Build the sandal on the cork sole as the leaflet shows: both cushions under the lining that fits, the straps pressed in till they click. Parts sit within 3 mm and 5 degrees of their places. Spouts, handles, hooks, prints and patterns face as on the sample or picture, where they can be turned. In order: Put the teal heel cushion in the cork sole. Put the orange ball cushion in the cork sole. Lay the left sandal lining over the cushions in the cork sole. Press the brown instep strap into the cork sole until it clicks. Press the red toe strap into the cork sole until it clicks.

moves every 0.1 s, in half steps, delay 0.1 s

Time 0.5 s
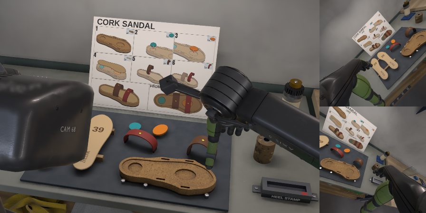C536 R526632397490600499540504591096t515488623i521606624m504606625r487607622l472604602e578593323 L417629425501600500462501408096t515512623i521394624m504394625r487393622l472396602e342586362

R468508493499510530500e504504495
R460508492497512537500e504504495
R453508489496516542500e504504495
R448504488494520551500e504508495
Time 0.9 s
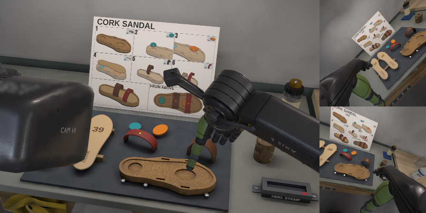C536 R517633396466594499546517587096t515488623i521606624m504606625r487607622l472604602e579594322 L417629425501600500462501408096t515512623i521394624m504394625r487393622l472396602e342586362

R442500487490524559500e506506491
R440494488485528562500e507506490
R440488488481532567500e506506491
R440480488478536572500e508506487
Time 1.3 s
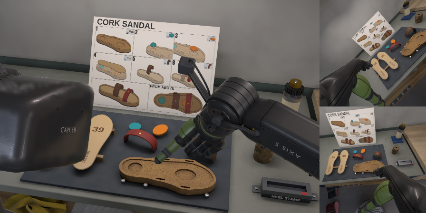C536 R502632394427569501547549573096t515488623i521606624m504606625r487607622l472604602e580596321 L417629425501600500462501408096t515512623i521394624m504394625r487393622l472396602e342586362

R444470490471540577500e506506488
R449462494464544581500e508510487
R458454500457548584500e510512486
R469450505451550586500e508510487
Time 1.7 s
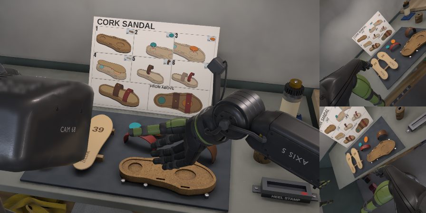C536 R489622394403518519524588540096t515488623i521606624m504606625r487607622l472604602e582597318 L417629425501600500462501408096t515512623i521394624m504394625r487393622l472396602e342586362

R482448513444552591500e508508484
R497448520439554594500e507510485
R511446526434554598500e508512484
R524444534429552604500e506510488
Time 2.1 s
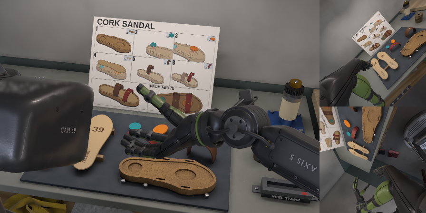C536 R488609400424473560464593496096t515488623i521606624m504606625r487607622l472604602e583599315 L417629425501600500462501408096t515512623i521394624m504394625r487393622l472396602e342586362

R538442544428552610500
R549442549434552611500
R555444547441548608500
R560450543448546603500
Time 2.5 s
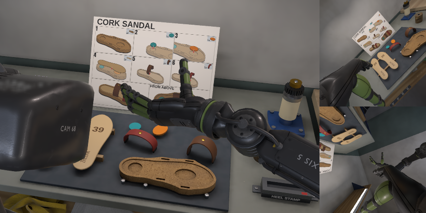C536 R502596414487479597402520491096t515488623i521606624m504606625r487607622l472604602e584599314 L417629425501600500462501408096t515512623i521394624m504394625r487393622l472396602e342585363

R562464539450544596500
R565482533451544593500e496496508
R564502525450544589500e495504511
R563522517450546585500e495500511
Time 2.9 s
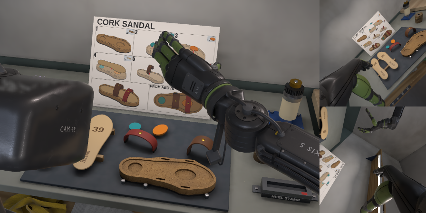C536 R515595421519516597410462523096t515488623i521606624m504606625r487607622l472604602e583598315 L417629425501600500462501408096t515512623i521394624m504394625r487393622l472396602e342586362

R558536506451546579500e497494507
R551546493453546572500e497498507
R543552482454544567500e498496504
R534556471455544561500e496492505
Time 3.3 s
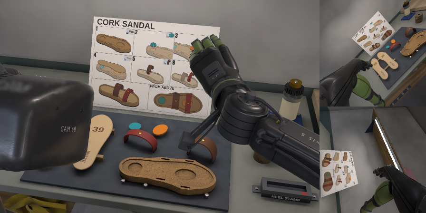C536 R527607420526563573455441567096t515488623i521606624m504606625r487607622l472604602e582598316 L417629425501600500462501408096t515512623i521394624m504394625r487393622l472396602e342586362

R527554462456544553500
R520552456458542544500
R515548452460538540500
R510542449463536534500
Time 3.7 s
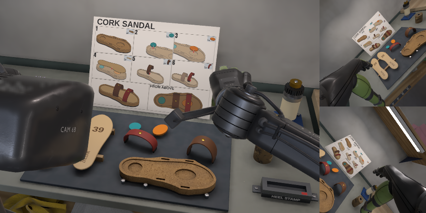C536 R531620410516590541500459591096t515488623i521606624m504606625r487607622l472604602e582597317 L417629425501600500462501408096t515512623i521394624m504394625r487393622l472396602e342586362

R509536447465534527500
R506530449469530522500
R503524452473526517500
R502518454475520513500
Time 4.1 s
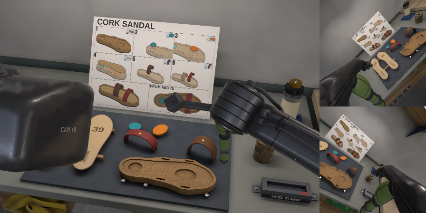C536 R533628398506599515527484595096t515488623i521606624m504606625r487607622l472604602e581596318 L417629425501600500462501408096t515512623i521394624m504394625r487393622l472396602e342586362

R502514462478516511500
R501510470484514509500
R501506477489510505500
R501502484492506503500
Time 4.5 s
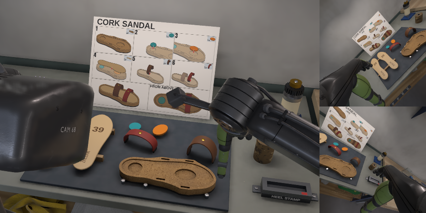C536 R533630391500600501538499593096t515488623i521606624m504606625r487607622l472604602e581596318 L417629425501600500462501408096t515512623i521394624m504394625r487393622l472396602e342586362

hold
hold
R500498497
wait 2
R501496494
hold
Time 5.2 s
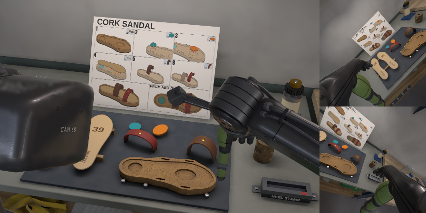C536 R533630390500600500539500592096t515488623i521606624m504606625r487607622l472604602e581595317 L417629425501600500462501408096t515512623i521394624m504394625r487393622l472396602e342586362

hold
hold
B502504503
B507513510
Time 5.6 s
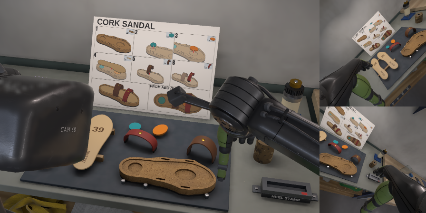C536 R533630390500600500539500592096t515488623i521606624m504606625r487607622l472604602e581595318 L417629425501600500462501408096t515512623i521394624m504394625r487393622l472396602e341586363

B513525519
B519537527
B524546534
B526552538
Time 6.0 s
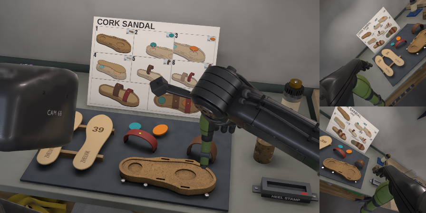C536 R518630405499600500533500595096t515488623i521606624m504606625r487607622l472604602e568595341 L400628432500600501468501405096t515512623i521394624m504394625r487393622l472396602e325586366

B527553539
B526551537
B523545533
B518536527
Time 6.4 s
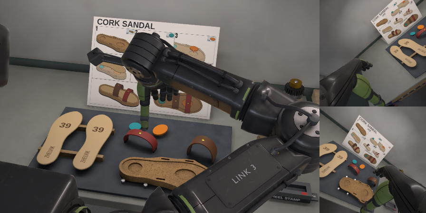C536 R487630432500600499521500598096t515488623i521606624m504606625r487607622l472604602e546595372 L367629446501600500479501402096t515512623i521394624m504394625r487393622l472396602e302586370

B512525519
B506513510
hold
hold
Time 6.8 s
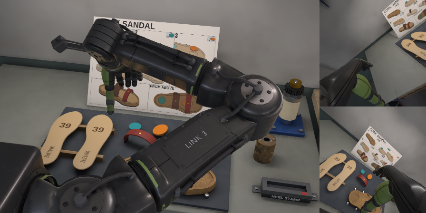C536 R473630441500600500517500599096t515488623i521606624m504606625r487607622l472604602e539595380 L352629449501600501484501401096t515512623i521394624m504394625r487393622l472396602e294585370

hold
hold
hold
L496500501
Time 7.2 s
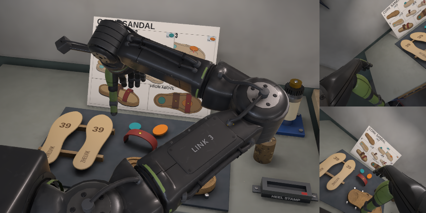C536 R475630440500600500517500599096t515488623i521606624m504606625r487607622l472604602e538595381 L354629448501600501484501401096t515512623i521394624m504394625r487393622l472396602e295585370

hold
hold
hold
hold
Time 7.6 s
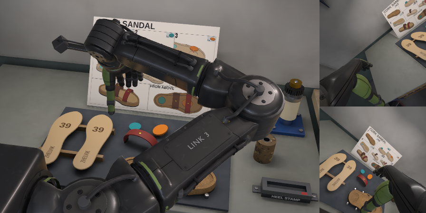C536 R474630440500600500517500599096t515488623i521606624m504606625r487607622l472604602e538595381 L353629448501600501484501401096t515512623i521394624m504394625r487393622l472396602e294586370

hold
Ri501500500r500489501l500498501
Ri502500500m501500500r500458494l502476507
Ri502500500m502500500r502437467l506446496
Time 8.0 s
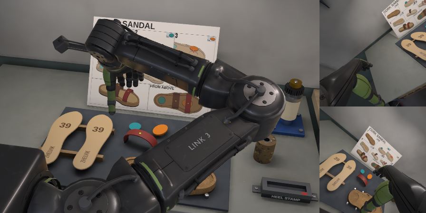C536 R474630441500600500517500599096t515488623i522605624m504606625r487590622l472597605e538595381 L353629448501600501484501401096t515512623i521394624m504394625r487393622l472396602e294586370

Rm502500500r503450448l507439468
Rr502477457l505462455
Rl501490466
Rl500501484
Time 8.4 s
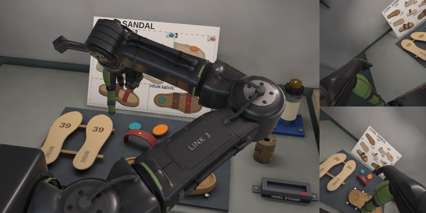C536 R474630440500600500517500599096t515488623i523606624m506606625r490540572l479538570e538595381 L353629448501600501484501401096t515512623i521394624m504394625r487393622l472396602e294586370

Rt500501500i501499500m500499500r500501495
R502504503500496500500t500512501i500485501m500488500l501500496
R504512509500492500500i500485501
R506526523500484500500t500514501i500487500m500488500
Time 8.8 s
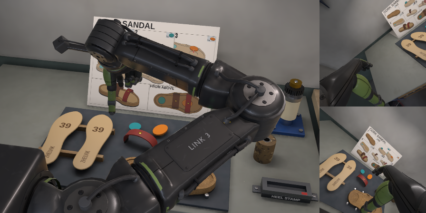C536 R474631441500600500515500599088t515495624i523596626m506599625r490540567l479539560e538596381 L353629448501600501484501401096t515512623i521394624m504394625r487393622l472396602e294586370

R508540536500474500500t500511500i500489500m500488500
R511550544500468500500t500512500i500495500m500488500
R512554548503466500500t500506500i500495500m500495500
R511554546503466500500t500505500i500497500m500495500
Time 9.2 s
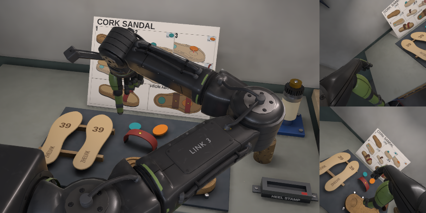C536 R476642451500600500491500600059t515510624i523584625m506584625r490540566l479539559e540604381 L353629448501600501484501401096t515512623i521394624m504394625r487393622l472396602e294585370

R511554546503466500500t500503500i500497500m500498500r500500499
R509554547501466502500t500499500i501500500m501500500r500500499
R510554549501466502500t500504500i500497500m500498500
R510554549503466500500t500501500i500499500m500499500r500500501e485524518
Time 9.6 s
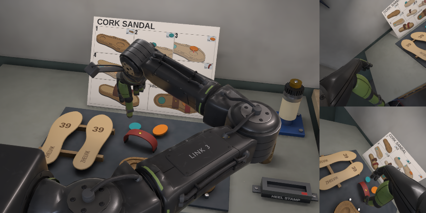C536 R477654463499600500466500594055t515512624i524582625m507583625r490540566l479539559e538611383 L353629448501600501484501401096t515512623i521394624m504394625r487393622l472396602e294586370

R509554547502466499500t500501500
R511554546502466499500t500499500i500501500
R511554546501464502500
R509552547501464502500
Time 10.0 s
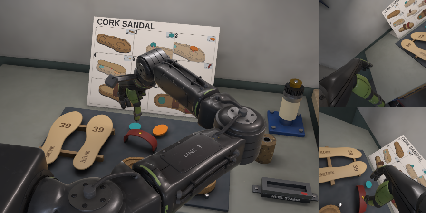C536 R479665472499600500446500584053t515513624i524581625m506582625r490540567l479539559e532617389 L353629448501600501484501401096t515512623i521394624m504394625r487393622l472396602e294586370

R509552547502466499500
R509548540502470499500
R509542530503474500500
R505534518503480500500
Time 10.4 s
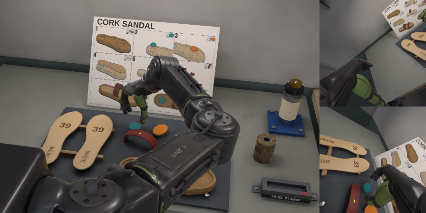C536 R481677482499600500427499569053t515513624i524581625m506582625r490540567l479539559e522625396 L353629449501600501484501401096t515512623i521394624m504394625r487393622l472396602e294586370

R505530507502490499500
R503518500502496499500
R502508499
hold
